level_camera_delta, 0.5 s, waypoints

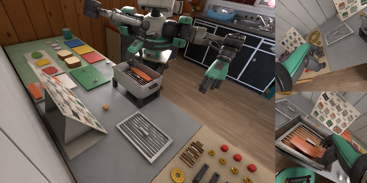R 26 458 804, 12 99 -2, -70 7 -71, 46, tips 15 16 124, 21 78 125, 4 77 125, -12 78 122, -28 80 109. L 340 406 524, 0 100 1, 61 -1 79, 24, tips 15 -28 125, 23 -67 125, 6 -67 125, -10 -40 66, -21 -40 59. Base. Camera 638, 5 65 76, 100 -7 0

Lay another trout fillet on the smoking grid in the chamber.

R497476499500500500508t500496500i500504500m500504500r500504500l500504500 L500500500500500500499t500500500i500500500m500500500r500500500l500500500 B500500500
